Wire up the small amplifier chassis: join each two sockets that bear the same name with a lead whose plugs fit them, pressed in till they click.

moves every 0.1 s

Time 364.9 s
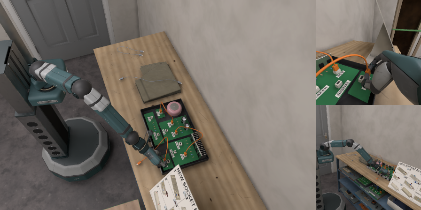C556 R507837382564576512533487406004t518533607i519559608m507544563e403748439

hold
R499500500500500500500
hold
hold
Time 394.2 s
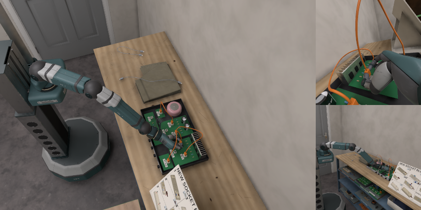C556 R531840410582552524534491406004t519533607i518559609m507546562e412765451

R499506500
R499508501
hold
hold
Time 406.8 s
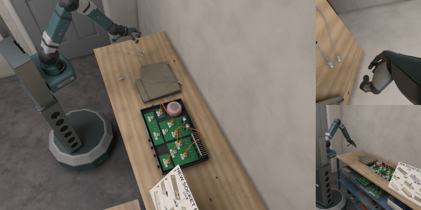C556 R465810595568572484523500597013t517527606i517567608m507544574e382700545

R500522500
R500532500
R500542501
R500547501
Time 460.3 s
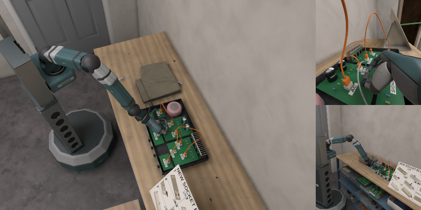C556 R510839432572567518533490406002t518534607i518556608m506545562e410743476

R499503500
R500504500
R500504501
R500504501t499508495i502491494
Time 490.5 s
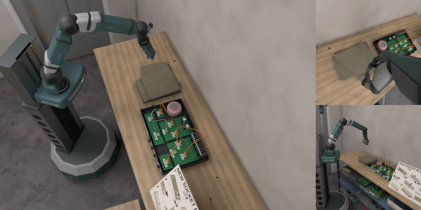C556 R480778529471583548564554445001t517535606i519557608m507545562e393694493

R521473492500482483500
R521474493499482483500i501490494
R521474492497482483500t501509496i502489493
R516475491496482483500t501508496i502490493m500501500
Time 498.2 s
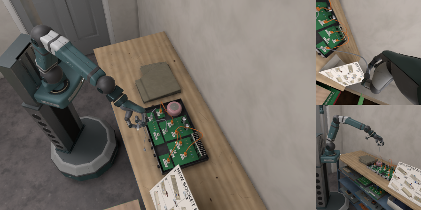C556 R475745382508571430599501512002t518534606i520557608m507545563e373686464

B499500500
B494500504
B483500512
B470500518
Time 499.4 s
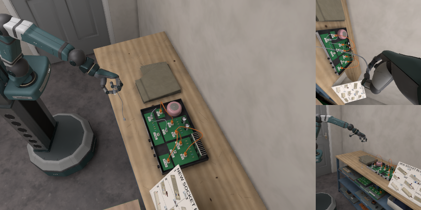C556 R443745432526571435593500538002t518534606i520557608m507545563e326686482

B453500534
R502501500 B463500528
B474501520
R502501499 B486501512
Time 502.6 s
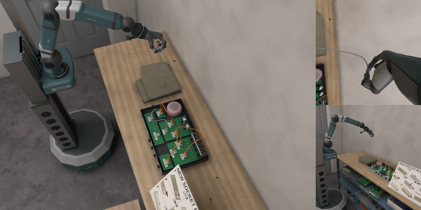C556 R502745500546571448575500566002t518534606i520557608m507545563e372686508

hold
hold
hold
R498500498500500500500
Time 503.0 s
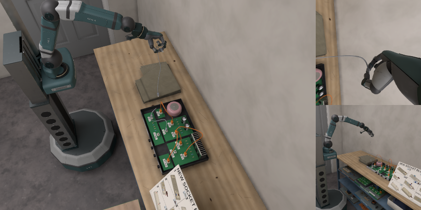C556 R502745500546571447575500566002t518534606i520557608m507545563e372686508

R495499496500501500500
R491498491500502500500
R487497487500503500500
R483497484500503500500
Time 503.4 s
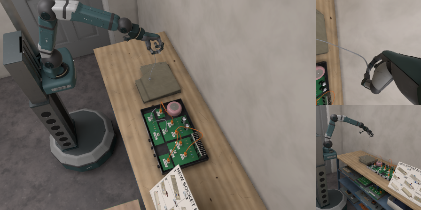C556 R498744496545571446577500564002t518534606i520557608m507545563e368685508

R480496481500504500500
R477496477500505500500
R476496473500506501500
R474496466500507501500
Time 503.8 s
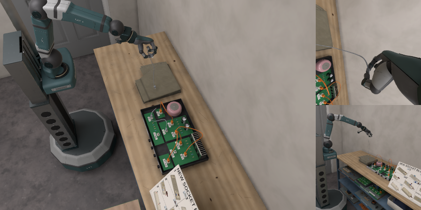C556 R488742486541571443581500558002t518534606i520557608m507545563e360683507

R472496461500509500500t502510495i501490494
R470496457500510500500
R471497455500510501500t502512494i501488493
R473498452500511501500t502514493i501487491
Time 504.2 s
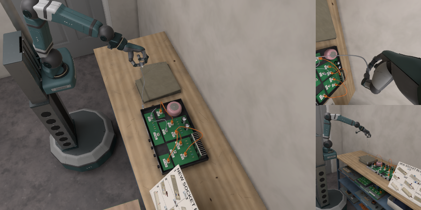C556 R476741470533572439588500548002t519534606i520557608m507545563e351682507

R476499449500512500500t503516491i502485489
R480500447499512500500t502518489i504484488
R484500445499511501500t502520487i504482487
R488501444500511501500
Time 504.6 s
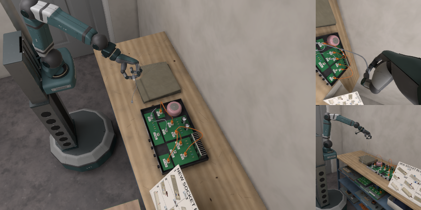C556 R467741446521572434595500530002t520534607i519557608m507545563e350682506

R492502443500511500500t502522487i505481487
R495503443499510500500
R498504443499510500500
R501504443500509500500
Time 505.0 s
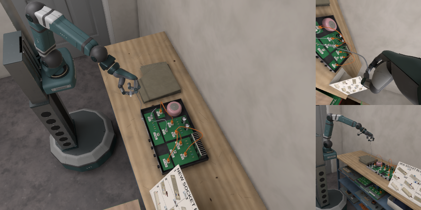C556 R465742425512572431598500518002t520535607i518557608m507545563e358683500

R503504444499508500500
R504504445499507500500
R506504447499507499500
R507505454500506499500
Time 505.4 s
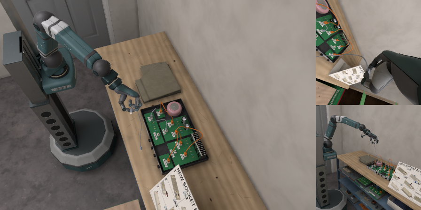C556 R467744400503572431600500505002t520535607i518557608m507545563e368688489

R507504460499504500500
R506503467499503500500t501521486i505480485
R505503471499503500500
R505502475
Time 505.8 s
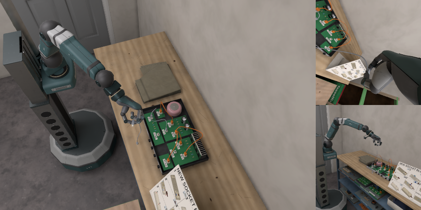C556 R469746386500572430600501500002t520535607i518557608m507545563e375693480

R505502479500502500500
R503501485t500519488i504482487
R501500491500501499500t500515491i504484490m500500499
Rt499511494i502488493
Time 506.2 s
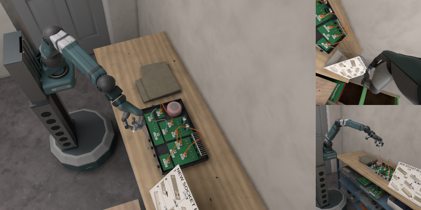C556 R470746380499572430600500498002t519535607i518557608m507545562e379697476

Rt499510495i502489494
hold
Rm500500501
R500500500
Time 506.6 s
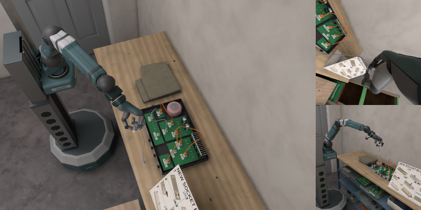C556 R470746381499572430600500498002t518535607i518557609m507545562e379697476

hold
hold
hold
hold
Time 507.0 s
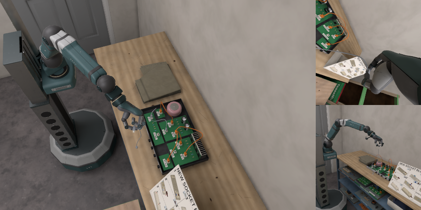C556 R470746381499572430600500498002t518535607i518557609m507545563e379697476

hold
hold
hold
hold
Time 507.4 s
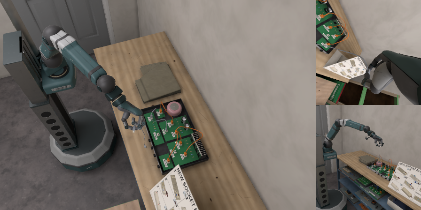C556 R470746381499572430600500498002t518535607i518557609m507545563e379697476

hold
hold
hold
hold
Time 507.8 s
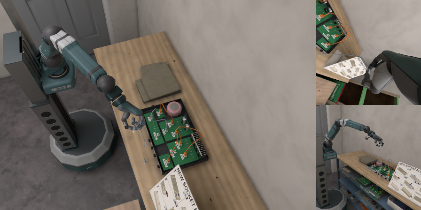C556 R470746381499572430600500498002t518535607i518557609m507545563e379697476

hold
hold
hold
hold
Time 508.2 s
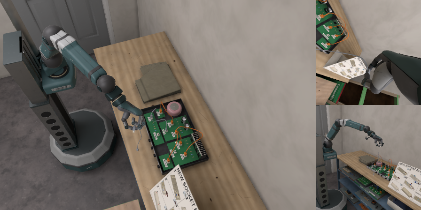C556 R470746381499572430600500498002t518535607i518557609m507545563e379697476

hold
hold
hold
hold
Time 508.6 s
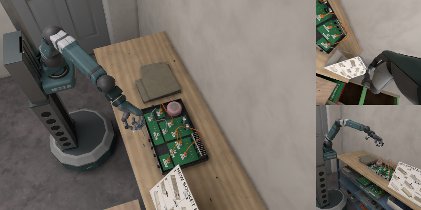C556 R470746381499572430600500498002t518535607i518557609m507545563e379697476

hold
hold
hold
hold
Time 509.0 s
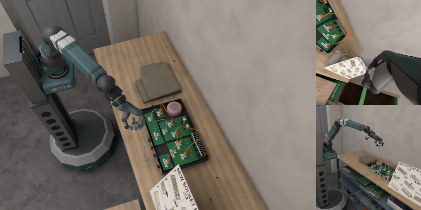C556 R470746381499572430600500498002t518535607i518557609m507545563e379697476

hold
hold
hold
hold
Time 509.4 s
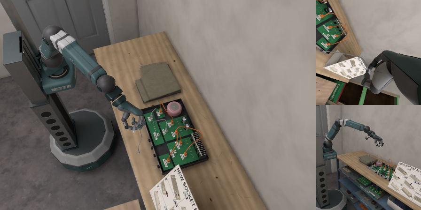C556 R470746381499572430600500498002t518535607i518557609m507545563e379697476

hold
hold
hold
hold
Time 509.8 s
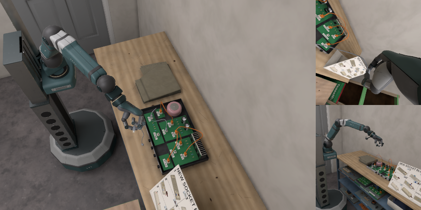C556 R470746381499572430600500498002t518535607i518557609m507545563e379697476

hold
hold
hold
Rt499510495i502489493
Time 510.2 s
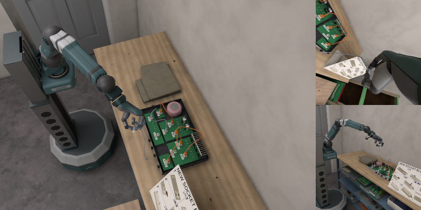C556 R470746381499572430600500498002t518535607i518557609m507545563e379697476

hold
hold
hold
hold
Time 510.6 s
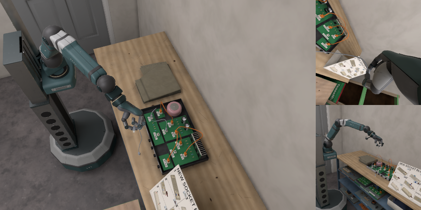C556 R470746381499572430600500498002t516535607i518557609m507545563e379697476

hold
hold
hold
hold
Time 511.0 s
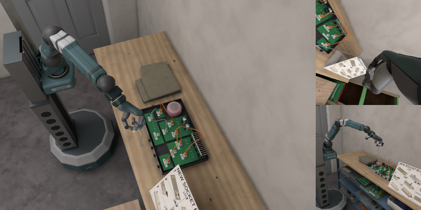C556 R470746381499572430600500498002t516535607i518557609m507545563e379697476

hold
hold
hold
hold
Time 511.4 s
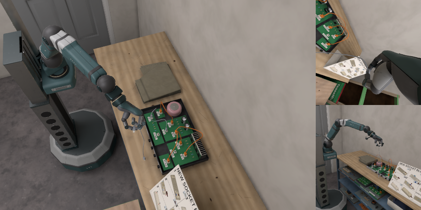C556 R470746381499572430600500498002t516535607i518557609m507545563e379697476

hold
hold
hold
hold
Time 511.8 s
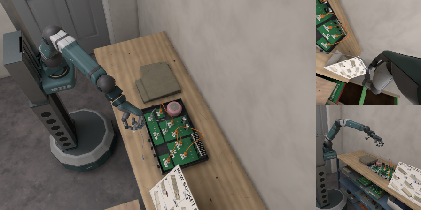C556 R470746381499572430600500498002t516535607i518557609m507545563e379697476

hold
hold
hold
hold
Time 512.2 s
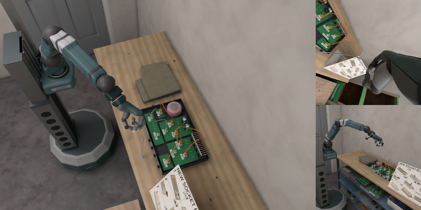C556 R470746381499572430600500498002t516535607i518557609m507545563e379697476

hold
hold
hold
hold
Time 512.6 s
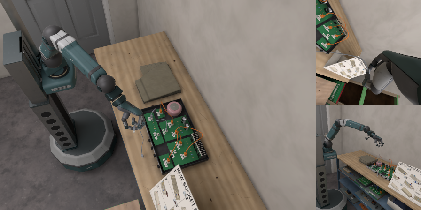C556 R470746381499572430600500498002t516535607i518557609m507545563e379697476

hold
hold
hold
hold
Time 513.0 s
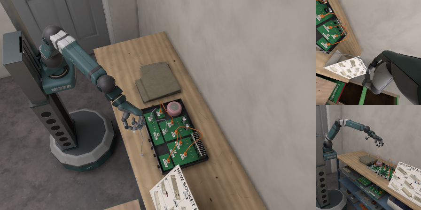C556 R470746381499572430600500498002t516535607i518557609m507545563e379697476

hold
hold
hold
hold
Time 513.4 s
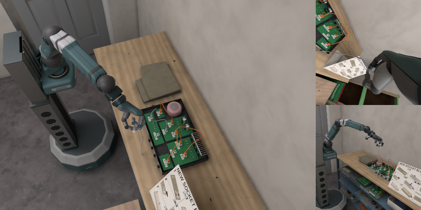C556 R470746381499572430600500498002t516535607i518557609m507545563e379697476

Rt502509495
hold
hold
hold
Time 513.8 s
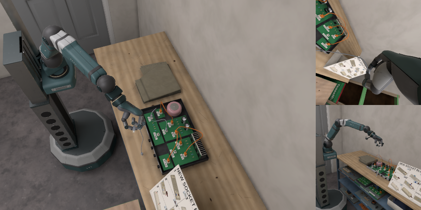C556 R470746381499572430600500498002t516534607i518557609m507545563e379697476

hold
hold
hold
hold
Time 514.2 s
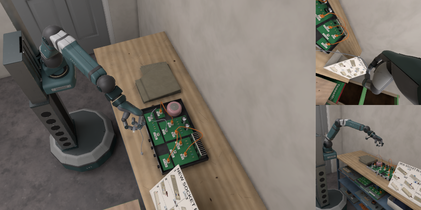C556 R470746381499572430600500498002t516534607i518557609m507545563e379697476

hold
hold
hold
hold
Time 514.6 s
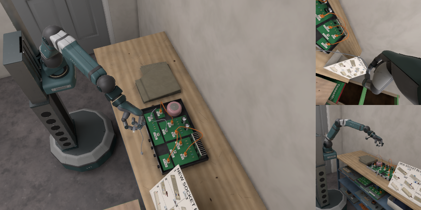C556 R470746381499572430600500498002t516534607i518557609m507545563e379697476

hold
R501506500
R502512499
R503522499
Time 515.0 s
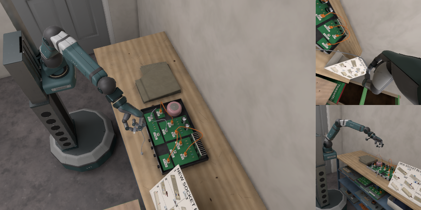C556 R471750380499572430600500498002t516534607i518557609m507545563e379697475

R504529500
R504532503503502498500
R503530507507505496500
R501526513511508494500
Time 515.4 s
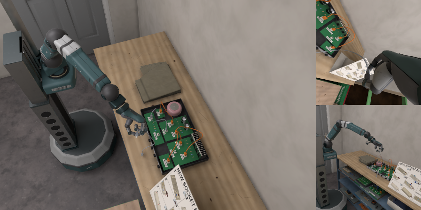C556 R472762382499575434600497495002t516534607i518557609m507545563e381699474

R500522517513510492500
R500520518514511492500t503511494i503488492
R500521518515511492500t503513493i503486491
R500521518515512492500t503515492i504485490
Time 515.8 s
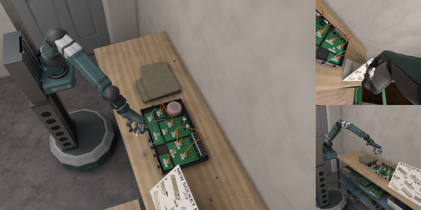C556 R472773391499589454596488475002t518534607i518557608m507545563e382699475

R500521519515512492500t502513493i503487491
R500521519514512492500
R500522519514512493500t501510495i502489493
R500522519515512493500
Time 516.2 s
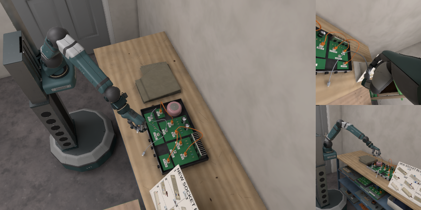C556 R472783399503596473588484455002t518534607i518557608m507545563e382699476

R500522518515513493500
R500523518514513493500
R500523518514513493500
R503523516513513493500
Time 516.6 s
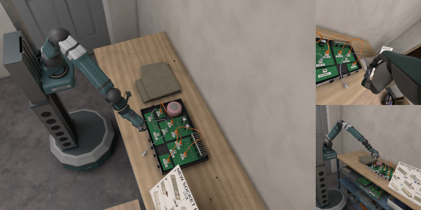C556 R472793408511599493575487435002t518534607i518557608m507545563e384699476

R507523512512513491500
R512524507511514489500
R517523502509513488500
R521524499508512487500t501511494
